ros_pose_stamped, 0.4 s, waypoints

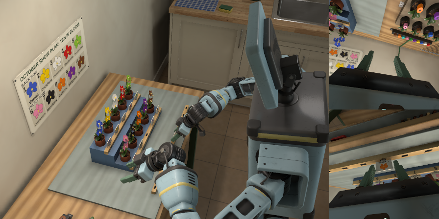R 438 -185 878, 51 -1 -86, 1 100 0, 53. L 496 288 1132, 75 5 -66, -6 100 0, 59. Base. Camera 168 997 2124, 20 -72 -66, -96 -29 2
right_pose: {position: {x: 0.4381, y: -0.1847, z: 0.8782}, orientation: {x: 0.002, y: 0.965, z: -0.003, w: 0.262}}
right_gripper: {position: 0.0525}
left_pose: {position: {x: 0.4955, y: 0.2879, z: 1.1322}, orientation: {x: -0.029, y: 0.911, z: 0.013, w: 0.411}}
left_gripper: {position: 0.0585}
base: {forward: 0.0000, left: 0.0000, turn_left: 0.000}

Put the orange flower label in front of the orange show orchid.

right_pose: {position: {x: 0.4406, y: -0.1861, z: 0.8762}, orientation: {x: 0.004, y: 0.964, z: -0.004, w: 0.265}}
left_pose: {position: {x: 0.4955, y: 0.2882, z: 1.1321}, orientation: {x: -0.029, y: 0.911, z: 0.013, w: 0.411}}
base: {forward: 0.0005, left: -0.0002, turn_left: 0.000}
